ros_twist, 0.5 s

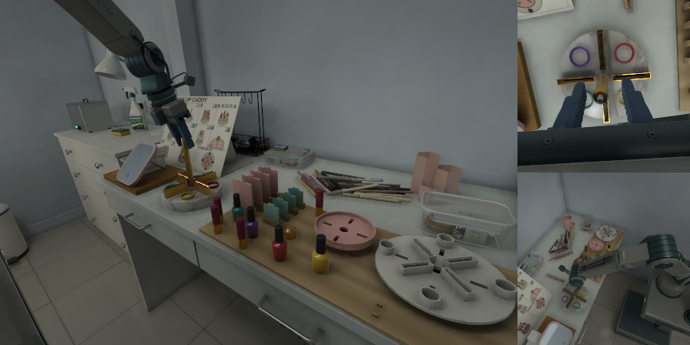R 589 232 174, 28 -3 -96, -9 -100 0, 40. Base. Camera 177 -368 349, 72 59 -37, 61 -79 -7

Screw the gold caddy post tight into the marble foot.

twist: {linear: {x: 0.004, y: -0.003, z: 0.018}, angular: {x: 0.03, y: 0.47, z: 0.08}}
gripper: {position: 0.040}
cmd_vel: {linear: {x: 0.000, y: 0.000}, angular: {z: 0.000}}
